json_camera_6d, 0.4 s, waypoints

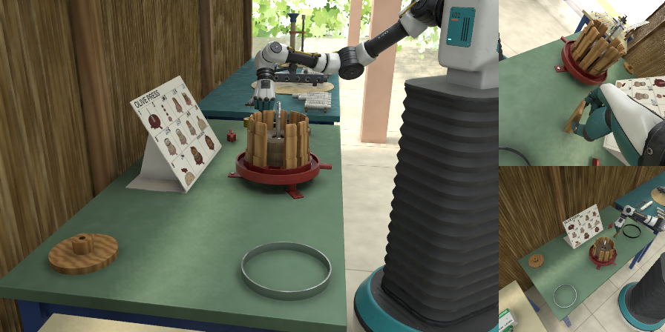R 73 -174 1680, 2 93 37, -5 37 -93, 17, tips 15 25 124, 15 71 125, 6 44 68, -10 41 60, -21 40 54. Base. Camera 560, 0 -93 -36
{"arm": {"position": [0.073, -0.174, 1.680], "rotation": [0.998, 0.000, -0.058, -0.054, 0.369, -0.928], "gripper": 0.017, "thumb": [0.015, 0.025, 0.124], "index": [0.015, 0.071, 0.125], "middle": [0.006, 0.044, 0.068], "ring": [-0.010, 0.041, 0.060], "little": [-0.021, 0.040, 0.054]}, "base": [0.000, 0.000, 0.000]}

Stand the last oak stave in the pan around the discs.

{"arm": {"position": [0.071, -0.179, 1.677], "rotation": [0.977, -0.172, -0.127, -0.056, 0.365, -0.929], "gripper": 0.002, "thumb": [0.015, 0.030, 0.123], "index": [0.015, 0.067, 0.124], "middle": [0.006, 0.044, 0.067], "ring": [-0.010, 0.041, 0.060], "little": [-0.021, 0.040, 0.054]}, "base": [0.000, 0.000, 0.000]}
